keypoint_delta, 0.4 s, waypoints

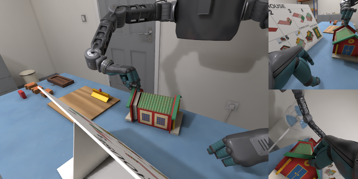R -9 274 491, 42 85 -33, 80 -52 -31, 0, tips 18 39 123, 16 57 125, 7 45 63, -10 43 56. L 222 338 248, -7 88 46, 99 0 16, 27, tips 15 -17 124, 15 -76 125, 6 -43 74, -10 -41 66. Base. Camera 397, -3 48 87, 100 5 0

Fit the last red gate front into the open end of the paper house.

R501504499504499499510492497t500508497i502488495m500500501r500500500 L500500500504500501496500499t500500500i501500500m500500500r500500500
